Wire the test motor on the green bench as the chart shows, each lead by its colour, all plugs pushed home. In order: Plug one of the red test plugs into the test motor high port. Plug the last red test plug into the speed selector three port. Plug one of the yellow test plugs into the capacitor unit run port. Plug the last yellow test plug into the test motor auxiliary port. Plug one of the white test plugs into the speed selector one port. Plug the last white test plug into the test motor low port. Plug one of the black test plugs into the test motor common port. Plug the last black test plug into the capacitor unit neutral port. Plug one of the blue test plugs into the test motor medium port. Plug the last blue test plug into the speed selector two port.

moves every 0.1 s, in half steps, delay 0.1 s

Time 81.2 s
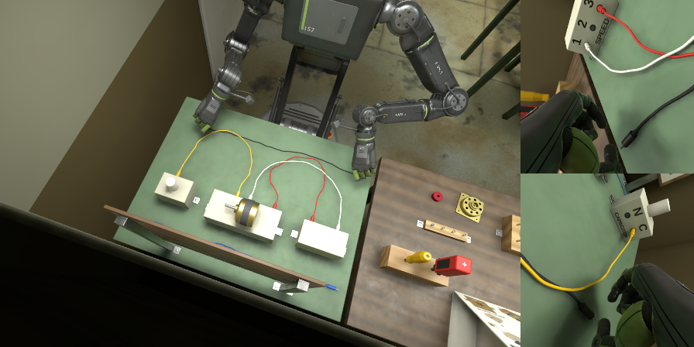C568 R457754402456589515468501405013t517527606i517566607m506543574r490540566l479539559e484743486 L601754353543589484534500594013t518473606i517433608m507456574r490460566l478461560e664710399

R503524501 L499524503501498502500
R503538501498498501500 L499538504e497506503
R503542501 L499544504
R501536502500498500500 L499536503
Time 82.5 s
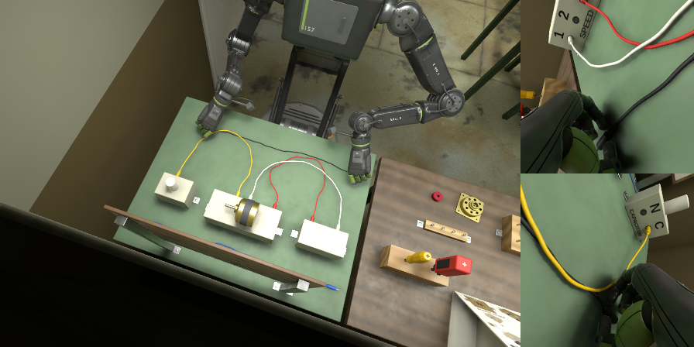C568 R457765401456589514469500405008t517531606i518563608m506543574r490540566l479539559e486744491 L600765354543589485533500594007t518469606i518437608m507456574r490460566l478461560e663713401

Rt500502500i501495500 Li500505500
Rt500502500i500495500 Lt500499500i500505500
Rt500503500i500495500 Lt500497500i501505500
Rt500503500i500499500 Lt500496500i500500501
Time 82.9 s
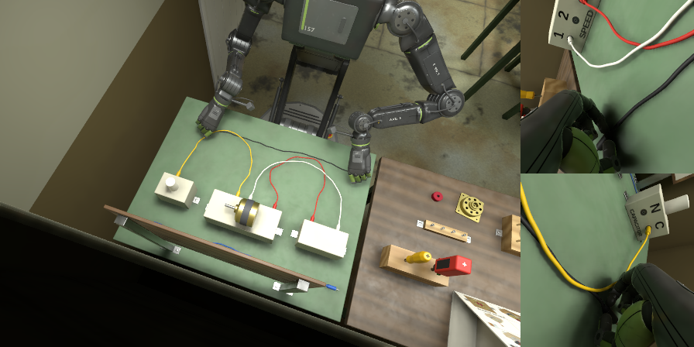C568 R457765402456589514469500405003t517533607i518558608m506543574r490540566l479539559e486744491 L600765354543589485533500594003t518467606i518442608m507456574r490460566l478461560e663713401

R499500503t501501499i501497499 Lt500499499i500502499
Rt501505497i501494497m500500497r500500497l500501498 Lt501496497i501504497m500500497r500500498l501499498
Rt501507496i502491496l501500497 Lt501494496i502507495r500500497
Ri501493497m500500497r500500497l501500497 Lt501496498i501504497m500500497r500500497l501500497
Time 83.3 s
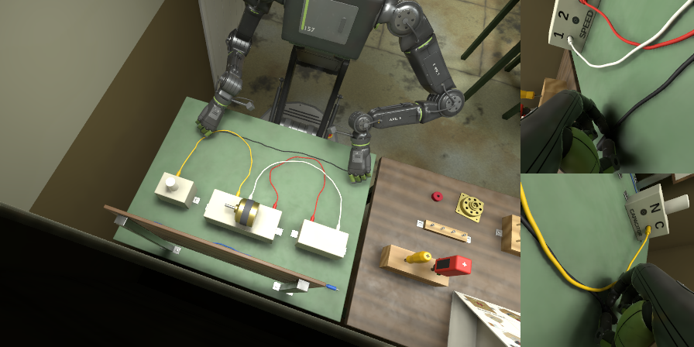C568 R457765402456589514469500405001t518534606i519557608m506544572r490540564l479539558e486744491 L600765354543589485533500594001t518466606i519443607m507456572r490460564l479460558e663713401

Ri501492496m500500497r500500497l501501497 L500500500t500499499i500503499m500500497r500500497l500500498
Rt501508496m500500497r500500497l501500498 Lm500500497r500500497l500500498
Rt500507497m500500497r500500497l500500498 Lt500498499m500500497r500500497l500500498
Rt500506497i501493497m500500497r500500497l500500498 Li501504498m500500497r500500497l500499498
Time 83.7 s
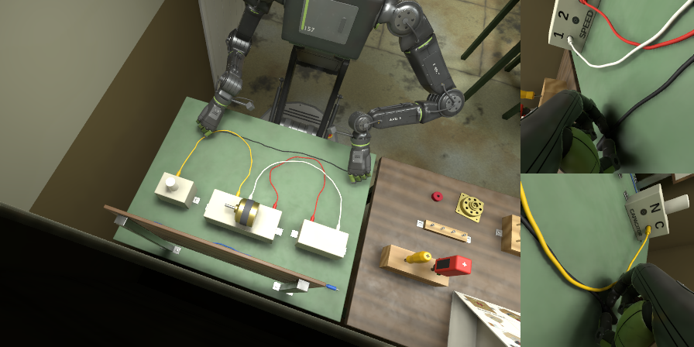C568 R457765402456589514469500405001t518534606i518557608m507544568r490540560l479539555e486744491 L600765354543589485533500594001t518466606i519443607m507456568r490460561l479460555e663713401

Rt500507497m500500497l500500498 Lt500497499m500500497l500499498
Rt501508496i502492496m500500497r500501498l500501498 Lt500496498i501505497m500500497r500499498l500499498
Lt500495497i501506497m500500497r500499498l500499498
Ri502491496m500501498r499501499 Lt500494497i501507497m500499498l500499498
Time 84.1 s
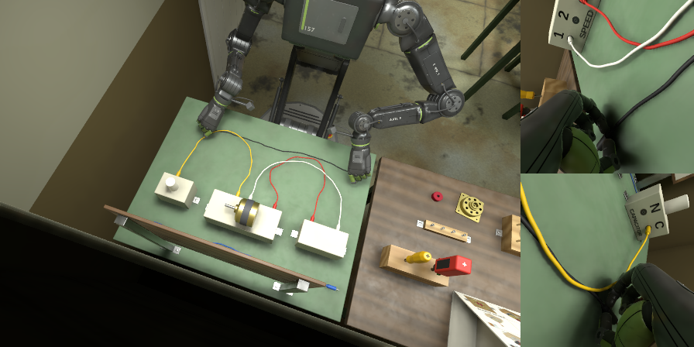C568 R457765402456589514469500405001t518534606i519557608m507544565r491540558l479540552e486744491 L600765354543589485533500594001t518466606i519443607m507456565r490460558l478459553e663713401

R501502502r499501499l500501499 Lr500499499
R501500502m500501499 L501498502
R504490505 L502488506r499499499
R506476511r500501499 L501474510t500495498i501506497r499499499
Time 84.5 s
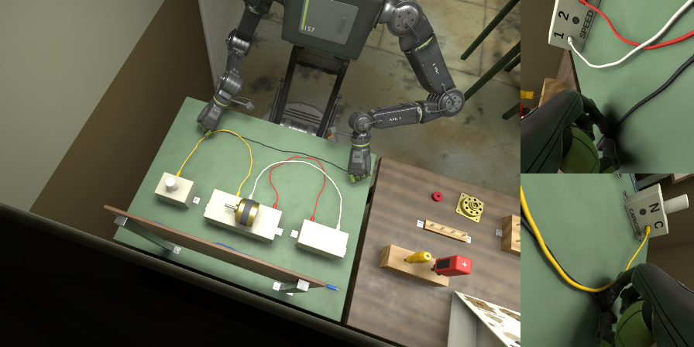C568 R457764402456589515469500405002t518534606i520556609m507545563r490541557l478541551e486744491 L600765354543589485533500594002t518466606i519443608m507455563r490458557l478458551e663713401

R507458515i500492496 L501456515t500498499i501503498
R508442518500498500500t500505498i499495497r500502499 L499440517500502500500t500499499r500499500
R507424515500492500500t500504498m500500501r500501500 L493424517500508500500i500503498m500500501r500499501l501500501
R503410509500484500500i501495497r500500501l500500501 L484410514500514500500r500500501
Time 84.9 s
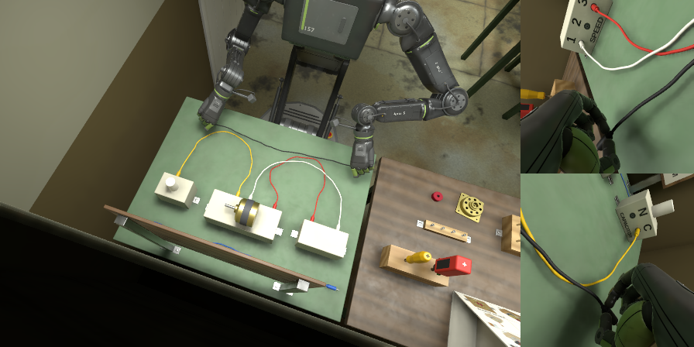C568 R459752405456589513472500404002t517534607i518556609m507545563r490543556l478541551e484743490 L600753357542589484536500593002t518466606i519443608m507455563r490458557l478458551e664710399

R501404504500480500500t501506498i501494497 L476404510500520500500t500498499m500500501
R499402498500476500500t501507497 L472400505500524500500i501504498
R498404494500474500500i502493496m500500499r500501499l500500499 L466404505499526498500t500497498r500499499l500500499e486468463
R497408492502470499500t501508496i502492495 L457410504501528497500m500500499
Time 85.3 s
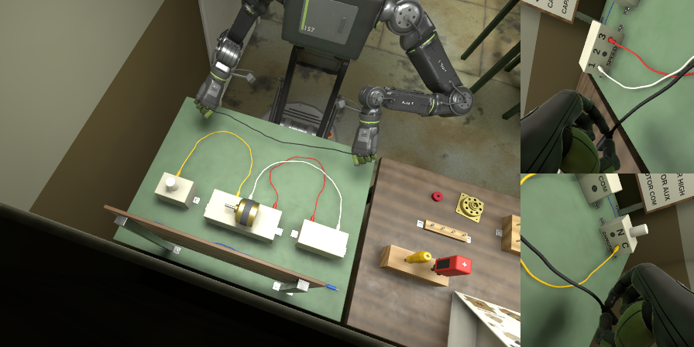C568 R459732405453588505489500401002t517534607i519556609m507545564r490543557l478541552e474739481 L594732358539589476551501586002t518466606i519443608m507455564r490458557l479458552e663704393

R497432484502468499500i501493496 L441432501502532499500t499499499i500503498
R494458475501466502500i501492495 L423458498502536499500m500500501r500500501l500501501
R493490466501466502500t501509496i501491495 L410488494499536498500t500499499
R494512462501466502500 L403512492499534498500
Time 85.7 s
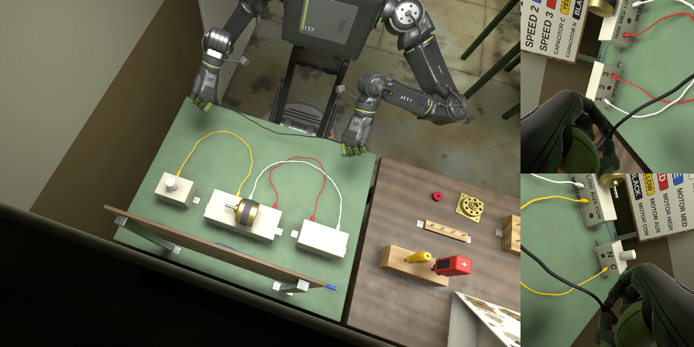C568 R458723400452588496510501401002t517534607i519556609m507545563r490543556l478541551e468735475 L581723358534589469569499573002t518466606i518443608m507455564r490457557l478459552e655702387

R494524462501466502500 L402524490499532498500
R494526462500466500500 L402526490500532500500t500498499i501504498
R494526462500468500500 L403526492500534500500t500497498m500500499r500500499l500499499
R494526462499468503500 L405526492498534501500t500496498i501505497
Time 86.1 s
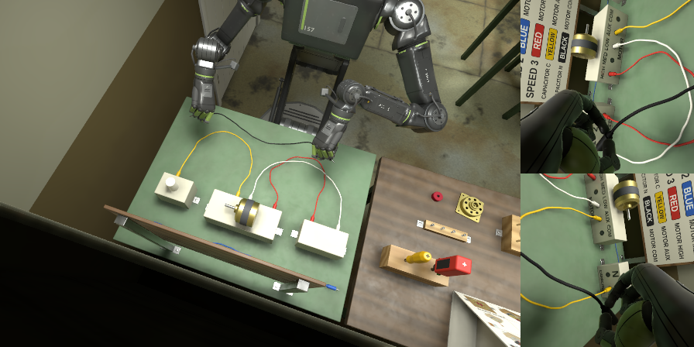C568 R456728391454587485535503406002t517534607i518556609m507545563r490543556l478541551e465733476 L559728355527588462584498554002t518466606i519443607m507455565r490457558l478459552e641707381

R494526462499466503500 L404528490498532501500t500495498i501506497m500500498
R496526461499466503500 L404530490498532501500t500494497i501507496r500500499e443504487
R496526461499468503500 L404528490498532501500
R496526461499468503500 L404528490498534501500t500493497i501508496
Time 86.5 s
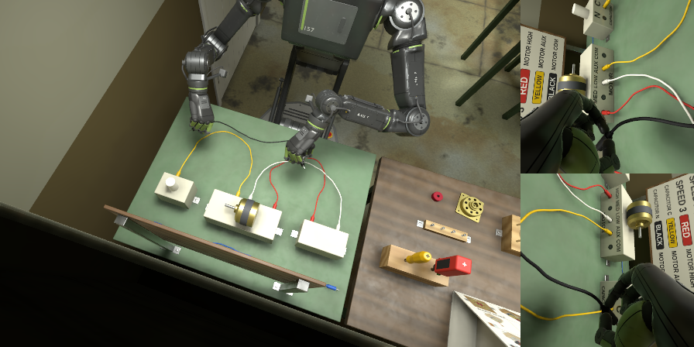C568 R455735381458587473559504419002t517534607i518556609m507545563r490543556l478541551e462731474 L535734353517587455595497530002t518466606i518443607m507455563r490457556l478458551e624708378

R496524461501466502500 L405528492497534499500
R496524461499466503500 L406528491497532499500
R496526461499468503500e496492470 L405526492500532500500
R496526461499468503500e499492465 L406526489498534501500
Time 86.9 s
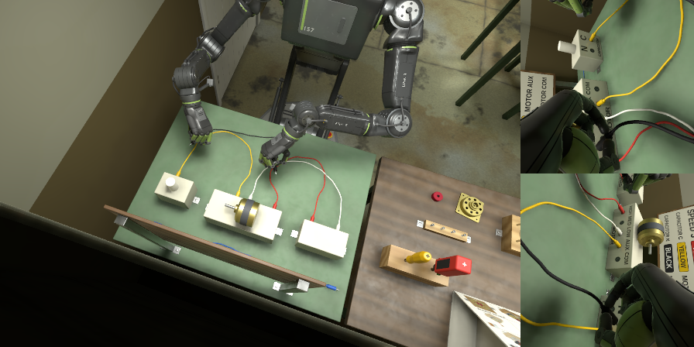C568 R453741372464586464577506436002t517534607i518556609m507545563r490543556l478541551e460728469 L514740351507587451600495506002t518466606i518443608m507455563r490457556l478458551e609708377

R496524461499466503500 L406528489498534501500
R496524463499466503500 L406528491499532503500
R496526463499468503500 L406528491499532503500
R496526461499470503500t501508496i502493496 L410528488498532501500
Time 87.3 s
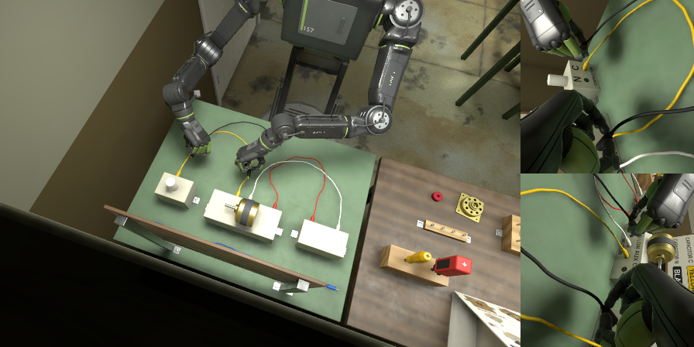C568 R453747364472585456589507455002t517534607i518556609m507545563r490543556l478541551e459726463 L495746349497586450599495485002t518466606i518443608m507455563r490457556l478458551e597706378

R493526460499476503500t501509495i502492495 L429530482498524501500e421468516
R493528460499484503500t501508496i502493496 L451530474499516503500e437464513
R493524466499492503500t501507496i501493496 L475526470e453470511
R496518474t501506497i500494497 L491520473e463482510
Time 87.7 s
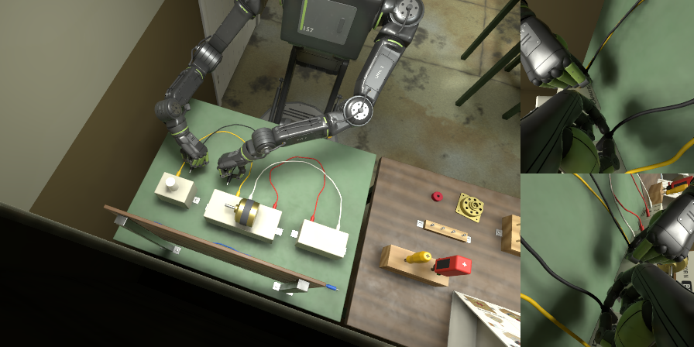C568 R450754354478585452595508470002t517534606i520556609m507545563r490543556l478541551e460722451 L479753344489586450595494469002t518466606i518443608m507455563r490457556l478458551e578698382

R496512482t501505498i500495497 L499514479e474490511
R499508490t501504498m500500501l501500501 L500510487t500495498i501506497e480494509
R499500496i500496498r500499501 Lt500497499i501504498
R502500499m500500502 Lm500500501r500500501
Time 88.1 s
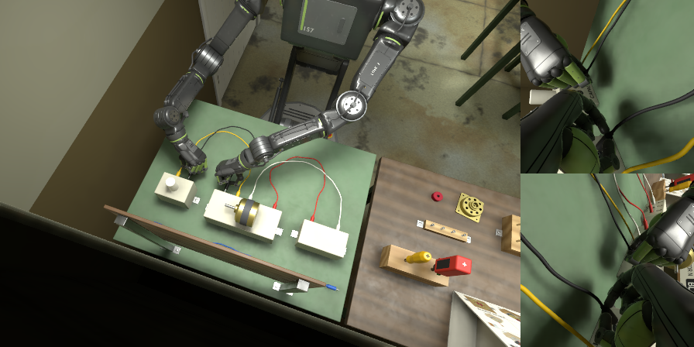C568 R449756351478585452595508470002t518534607i519556609m507545563r490543556l478541551e461721448 L478756340489586450595494469002t518466606i518443608m507455563r490457556l478458551e574696383

Rr500499501 Lm500500502l501501501
L504498501
hold
hold
